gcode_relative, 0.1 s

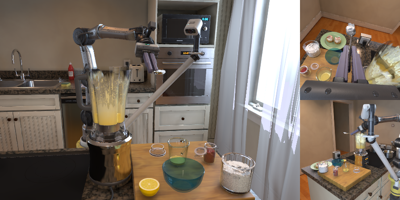R 354 239 377, 89 6 -45, 11 -99 9, 6. Camera 1061 137 464, -96 13 -25, 13 99 1

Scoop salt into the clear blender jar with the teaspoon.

G91 G1 X-6.1 Y-14.1 Z10.8 A0.0 B0.2 C-1.4 S0.4
